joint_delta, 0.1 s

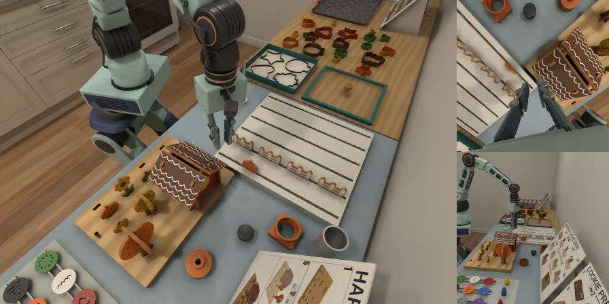R joints 40 17 10 106 -6 56 21, 415 -246 151, 1 -4 -100, -75 -66 2, 22. Torso joints 335. Base. Camera 512 -628 609, -12 60 -79, 98 21 0

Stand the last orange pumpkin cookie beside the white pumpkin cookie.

R516535539470484498452500 B500500500
